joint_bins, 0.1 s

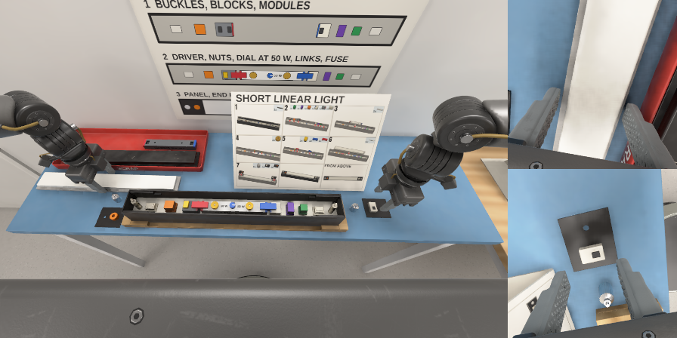R joints 94 56 -120 124 -66 -12 66, 390 -366 922, 0 0 -100, -100 2 0, 48. L joints 90 57 -122 91 -58 0 32, 477 477 876, 0 -1 -100, 100 -3 0, 64. Torso joints 816. Base. Head 0 57. Camera 120 0 1499, 54 0 -84, 0 -100 0

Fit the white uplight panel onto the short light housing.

128 128 128 128 128 128 128 111 128 128 128 128 128 128 128 95 128 128 128 128 128 128
